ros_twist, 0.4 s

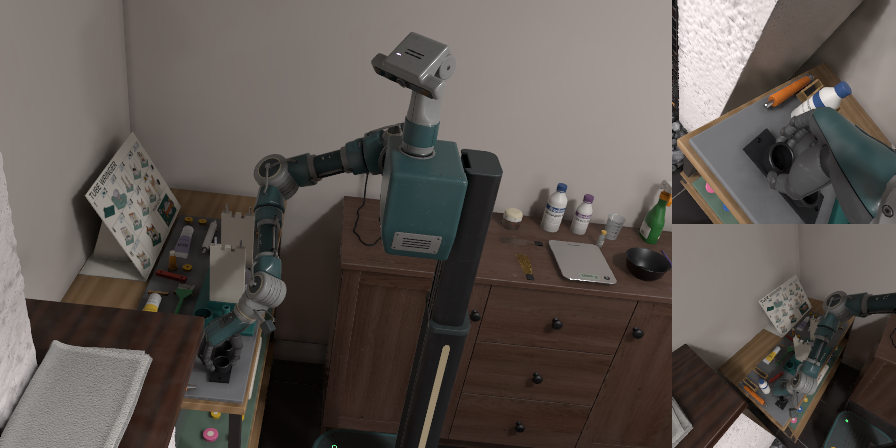R 445 141 37, 0 0 -100, 93 36 0, 35, tips 15 21 124, 24 71 125, 6 71 125, -10 40 64, -21 39 57. Base. Camera 231 1333 1194, -1 -85 -52, -99 -5 10

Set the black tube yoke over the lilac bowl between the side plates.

twist: {linear: {x: 0.000, y: 0.000, z: 0.064}, angular: {x: 0.00, y: 0.00, z: 0.00}}
gripper: {position: 0.020}
thumb: {thumb_x: 0.000, thumb_y: 0.000, thumb_z: 0.000}
index: {index_x: 0.000, index_y: -0.002, index_z: 0.000}
middle: {middle_x: 0.000, middle_y: -0.003, middle_z: -0.002}
ring: {ring_x: 0.000, ring_y: 0.000, ring_z: -0.010}
little: {little_x: -0.001, little_y: 0.001, little_z: -0.006}
cmd_vel: {linear: {x: 0.000, y: 0.000}, angular: {z: 0.000}}
